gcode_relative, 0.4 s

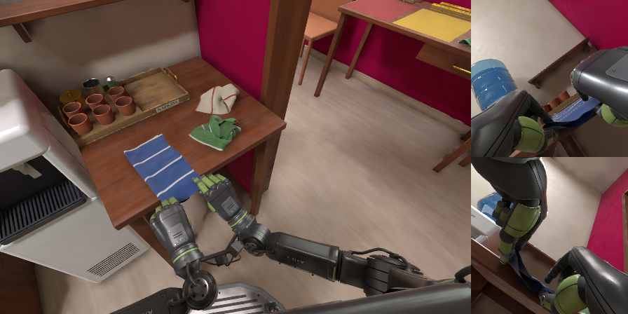R 429 52 1, 78 59 -21, 14 17 98, 3, tips 15 33 123, 16 59 124, 7 43 73, -10 40 65, -21 39 59. L 374 119 4, 77 32 -56, -52 -21 -83, 0, tips 15 -41 124, 16 -55 125, 6 -45 63, -10 -43 56, -22 -42 51. Base. Head -8 52. Camera 95 -10 536, 61 -9 -79, -14 -99 0

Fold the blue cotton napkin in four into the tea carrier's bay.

T1 G91 G1 X-2.7 Y-2.1 Z1.3 A0.0 B0.0 C0.0 S0.0
T1 M100 (thumb) 2.0 17.5 -6.6
T1 M100 (index) 3.1 -15.9 -6.2
T1 M100 (middle) 0.1 -0.3 -1.1
T1 M100 (ring) -0.4 -0.1 -1.4
T1 M100 (little) -0.4 0.1 -1.8
